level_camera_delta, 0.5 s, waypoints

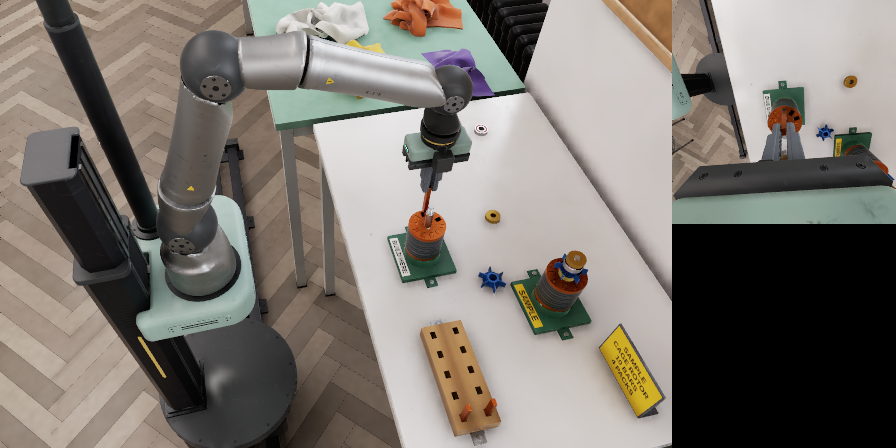R 177 773 698, 0 100 0, 98 0 21, 7. Base. Camera 976, 0 79 61, 100 0 0

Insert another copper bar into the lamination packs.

R500506499500500500493 B500500500
